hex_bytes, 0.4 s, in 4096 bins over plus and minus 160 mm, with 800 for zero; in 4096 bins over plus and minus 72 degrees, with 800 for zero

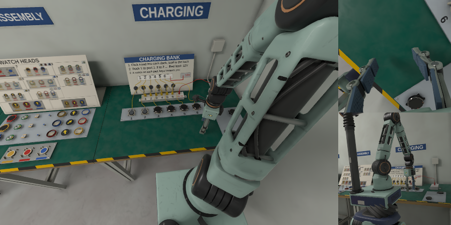R 190 585 361, -1 100 1, 30 0 95, 74. Base. Camera 651, 0 79 61, 100 0 0

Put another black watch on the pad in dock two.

33A8768007FE7FC5DE773800800800
